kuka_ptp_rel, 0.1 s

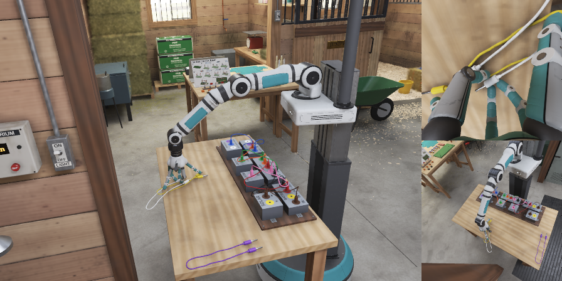R joints -10 86 43 0 51 63, 744 119 3, 0 0 -100, 60 -80 0, 21, tips 0 -19 147, 111 -36 131, 11 14 146, -11 15 146, -111 -36 131. Torso joints 882. Base. Camera 559 1564 891, 0 -91 -42, -100 2 -5

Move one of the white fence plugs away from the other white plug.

GRIP(12.5)
SET_thumb({thumb_x 0.0, thumb_y 2.0, thumb_z 0.1})
SET_middle({middle_x -1.2, middle_y -2.1, middle_z 0.0})
SET_ring({ring_x 0.8, ring_y -1.2, ring_z -0.2})
